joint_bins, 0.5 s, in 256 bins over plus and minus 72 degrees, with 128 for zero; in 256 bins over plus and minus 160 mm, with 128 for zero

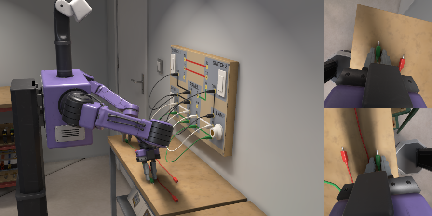R joints 75 26 75 109 24 124 -47, 380 -116 841, 3 -42 -91, -100 -3 -2, 21. L joints 70 70 81 119 17 114 -70, 391 375 842, -2 47 -88, 100 4 0, 22. Torso joints 787. Camera -63 -1507 1563, 32 91 -27, 94 -33 2

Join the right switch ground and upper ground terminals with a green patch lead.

132 118 121 120 129 136 125 0 130 123 123 127 121 136 128 0 128
